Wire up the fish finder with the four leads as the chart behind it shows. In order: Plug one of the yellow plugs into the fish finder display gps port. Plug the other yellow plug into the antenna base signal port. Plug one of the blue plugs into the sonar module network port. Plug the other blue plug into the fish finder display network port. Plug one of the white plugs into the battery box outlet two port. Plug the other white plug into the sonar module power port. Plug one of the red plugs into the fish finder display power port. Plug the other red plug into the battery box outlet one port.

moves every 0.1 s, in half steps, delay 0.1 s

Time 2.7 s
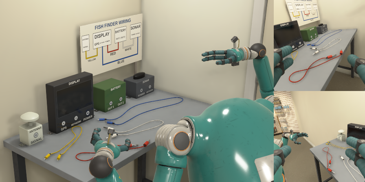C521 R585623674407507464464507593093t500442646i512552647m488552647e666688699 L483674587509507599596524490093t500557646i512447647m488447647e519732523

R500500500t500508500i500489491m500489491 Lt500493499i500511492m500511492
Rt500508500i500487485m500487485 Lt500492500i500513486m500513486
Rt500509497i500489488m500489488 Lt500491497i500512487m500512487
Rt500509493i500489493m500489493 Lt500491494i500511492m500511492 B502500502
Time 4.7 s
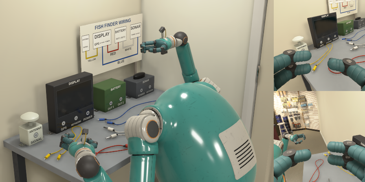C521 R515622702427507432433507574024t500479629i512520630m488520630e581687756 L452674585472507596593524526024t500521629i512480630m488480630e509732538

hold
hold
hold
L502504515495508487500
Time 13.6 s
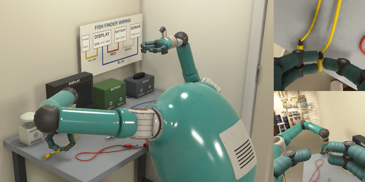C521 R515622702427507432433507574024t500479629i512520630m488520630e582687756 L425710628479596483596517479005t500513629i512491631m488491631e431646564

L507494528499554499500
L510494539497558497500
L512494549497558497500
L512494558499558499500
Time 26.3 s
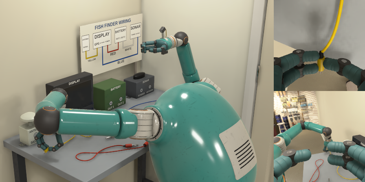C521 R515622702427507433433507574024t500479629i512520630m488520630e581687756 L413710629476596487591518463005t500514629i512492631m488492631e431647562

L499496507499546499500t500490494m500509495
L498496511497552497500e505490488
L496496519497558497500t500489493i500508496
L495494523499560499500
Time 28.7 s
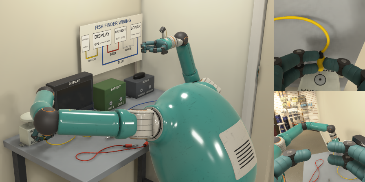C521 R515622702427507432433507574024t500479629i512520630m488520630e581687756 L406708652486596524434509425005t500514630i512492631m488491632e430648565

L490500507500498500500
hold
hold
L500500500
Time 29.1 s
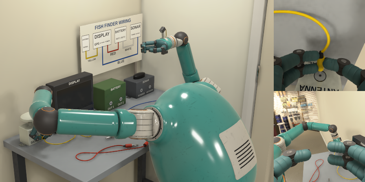C521 R515622702427507432433507574024t500479629i512520630m488520630e581687756 L403708654486596523436509424005t500514630i512492631m488491632e429649567

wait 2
L499500501
L496500504
L495500506
L493500504
L493500504
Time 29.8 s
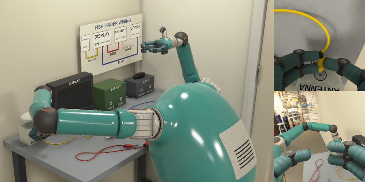C521 R515622702427507433433507574024t500479629i512520630m488520630e581687756 L403708655486596523436509424005t500514630i512492631m488491632e429649568

L493500504
L492500509
L489500509
Lt500483488i500512493
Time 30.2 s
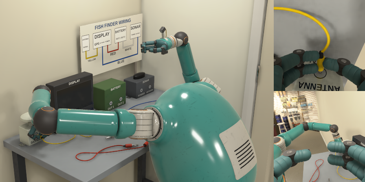C521 R515622702427507432433507574024t500479629i512520630m488520630e581687756 L401709656486596523436509424005t500514630i512492631m488491632e429650569

L496500504t500482486i500513492m500516490
Lt500480484i500515490m500517488
Lt500479483i500516490m500518488
L496500504
L490500507
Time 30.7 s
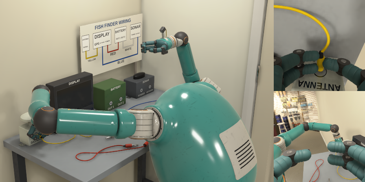C521 R515622702427507432433507574024t500479629i512520630m488520630e581687756 L400708656486596523436509424005t500513630i512492631m488491632e429650570

L486500512
L484500515
L479500516
L484500515
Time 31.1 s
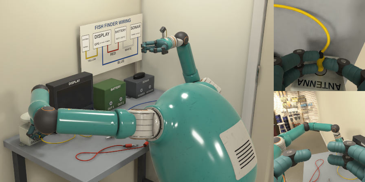C521 R515622702427507432433506574024t500479629i512520630m488520630e581687756 L399709657486596523436509424004t500513630i512492632m488491632e428651572

Lt500481486i500517488
hold
hold
L492500509e499494501
L497500503e503490497
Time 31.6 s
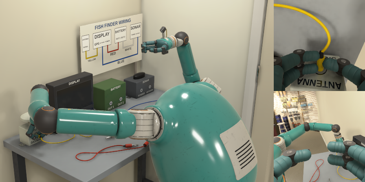C521 R515622702427507432433506574024t500479629i512520630m488520630e581687756 L399709657487597522436509424004t500513629i512493631m488491632e428651572

L500500500
L503500500
hold
Li500515489m500517488
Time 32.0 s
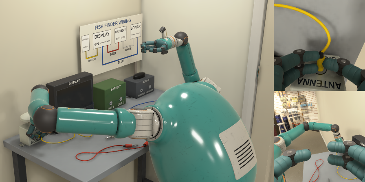C521 R515622703426507433433507574024t500479629i512520630m488520630e582687756 L399709657486596523436509424004t500513630i512493631m488491632e428649571

Lt500483488i500514490m500516489
Lt500485489i500513491m500515490
Lt500487492i500510494m500512493
L499500501t500495498i500504498m500504498
L496500504t500501500i500499500m500499500
Lt500502500i500498500m500497500
L496500504t500503499i500496500m500496500
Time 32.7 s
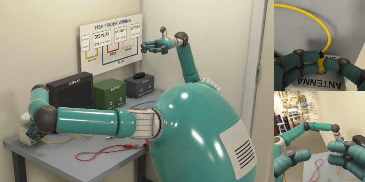C521 R515622702427507432433507574024t500479629i512520630m488520630e581687756 L399708657486596523436509424006t500515630i512492631m488491632e428649572

L497498503t500504500i500495500m500495500
L501494499t500510500i500487500m500488500
L510480493t500507500i500490499m500487499
L516468485t500502500m500489499
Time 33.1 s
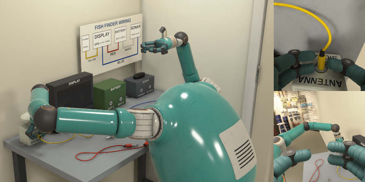C521 R515622702427507433433507574024t500479629i512520630m488520630e582687756 L399707657486596523436509424021t500522630i512483631m488484632e428649572

L525462479i500498500m500497499
L527464476m500501500
L521478484t500499500m500503500
L508492494
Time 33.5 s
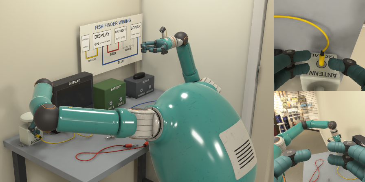C521 R515622702427507432433507574024t500479629i512520630m488520630e582687756 L404700653486596523436509424026t500522630i512479631m488478630e430646567

hold
hold
R491512497514500500500
R480528495531502502500
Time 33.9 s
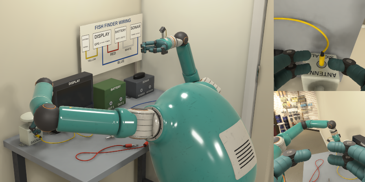C521 R515622702427508433433506574024t500479629i512520630m488520630e582687756 L405700653486596523436509424025t500521630i512479631m488480630e430646566

R470542494545500504500
R464554491560498504500
R457566493572492505500
R453576495579486506500
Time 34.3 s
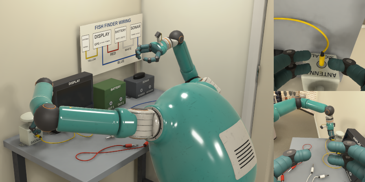C521 R508633701427531439432476569024t500479629i512520630m488520630e580682758 L405700653486596523436509424025t500521630i512479631m488480630e430646566

R453582497579480506500
R455584499579474506500e456478500
R456586503579466503500
R458584504575460502500
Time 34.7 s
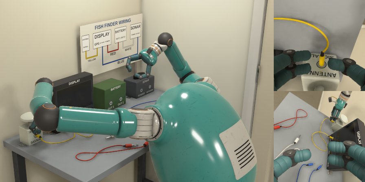C521 R498652701434561455425441530024t500479629i512520630m488520630e572675758 L405700653486596523436509424025t500521630i512479631m488480630e430646566

R462584506571454500500
R465584508568448498500
R466582512562442495500
R468580514559438492500
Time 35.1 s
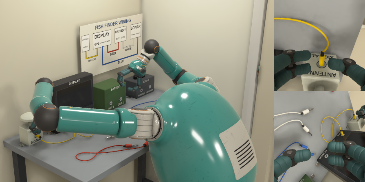C521 R490671703449581471425442469024t500479629i512520630m488520630e562673757 L405699653486596523436509424025t500521630i512479631m488480630e430646566

R474580516554436492500e477486495
R478576518546434491500e486488498
R482568519538438492500 L500498500
R485558516529444492500
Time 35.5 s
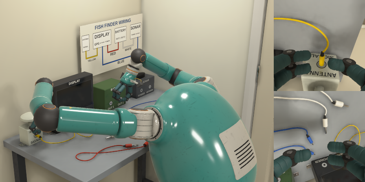C521 R485689707466593484450467420024t500479629i512520630m488520630e556672756 L405699653486596523436509424025t500521630i512479631m488480630e430646566

R488542513521456492500
R492530509514468494500e493492499
R497514506508484497500
R501504501
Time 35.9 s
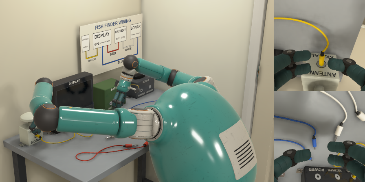C521 R483698709475596488475482405024t500479629i512520630m488520630e553673754 L405699653486596523436509424025t500521630i512479631m488480630e430646566

hold
hold
R489520503
R476542505
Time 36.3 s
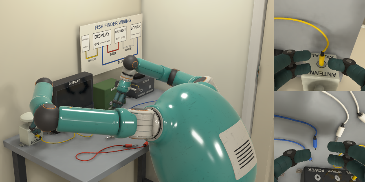C521 R482698709475596489475483405024t500479629i512520630m488520630e553672754 L405699653486596523436509424025t500521630i512479631m488480630e430646566

R466562507497500500500
R462572508
R471570508
R482556505
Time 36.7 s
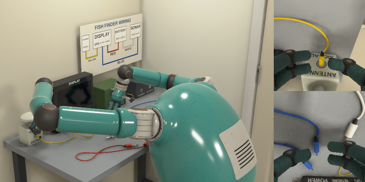C521 R475712711476596488475481405024t500479629i512520630m488520630e552679752 L405699653486596523436509424025t500521630i512479631m488480630e430646566

R490538502
R497522500
hold
Rt500500501
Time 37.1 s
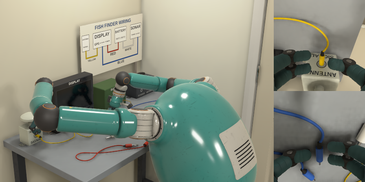C521 R473719712475596488475482405024t500479629i512520630m488520630e552683751 L405699653486596523436509424025t500521630i512479631m488480630e430646566

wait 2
R501506499t500504501i500495500m500495500
R500508497
Rt500504501
Rt500503501i500495500m500495500
